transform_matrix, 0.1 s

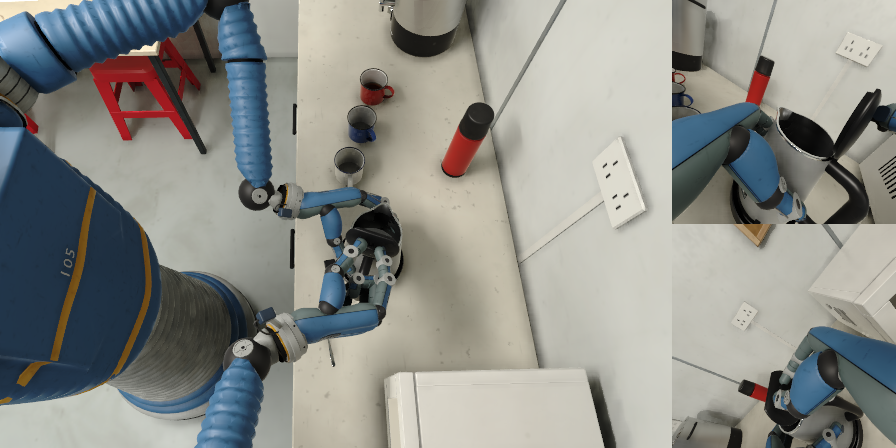R 705 29 296, 32 93 -17, 91 -35 -21, 4, tips 29 54 197, 29 96 199, 11 72 101, -18 69 90. L 728 113 116, 55 -60 -58, -74 -67 0, 133, tips 27 5 198, 37 -152 200, 7 -156 199, -22 -152 194. Camera 630 -247 1102, 1 39 -92, 100 -2 0
right matrix: 0.251 0.913 0.321 0.705 0.085 -0.351 0.932 0.029 0.964 -0.207 -0.166 0.296; gripper: 0.004; thumb: 0.029 0.054 0.197; index: 0.029 0.096 0.199; middle: 0.011 0.072 0.101; ring: -0.018 0.069 0.090
left matrix: 0.387 -0.739 0.551 0.728 -0.428 -0.674 -0.602 0.113 0.817 -0.003 -0.577 0.116; gripper: 0.133; thumb: 0.027 0.005 0.198; index: 0.037 -0.152 0.200; middle: 0.007 -0.156 0.199; ring: -0.022 -0.152 0.194

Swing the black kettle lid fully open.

right matrix: 0.254 0.914 0.317 0.703 0.080 -0.346 0.935 0.025 0.964 -0.212 -0.161 0.292; gripper: 0.000; thumb: 0.028 0.065 0.194; index: 0.031 0.086 0.196; middle: 0.011 0.071 0.102; ring: -0.018 0.068 0.090
left matrix: 0.387 -0.739 0.552 0.728 -0.427 -0.674 -0.603 0.113 0.817 -0.002 -0.576 0.116; gripper: 0.118; thumb: 0.027 -0.011 0.200; index: 0.037 -0.146 0.201; middle: 0.007 -0.151 0.199; ring: -0.022 -0.150 0.194
